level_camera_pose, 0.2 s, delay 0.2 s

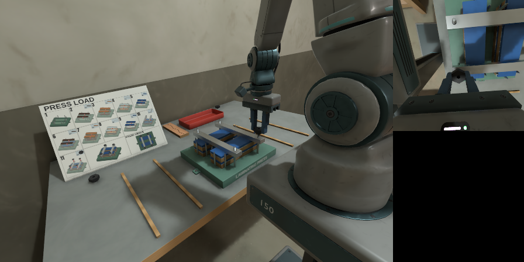R 189 271 568, 0 100 0, -59 0 81, 30. Base. Camera 404, -4 42 91, 99 10 0
R547568392500600500441500581030 B500500500

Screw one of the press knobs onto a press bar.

R547570392500600500441500581016
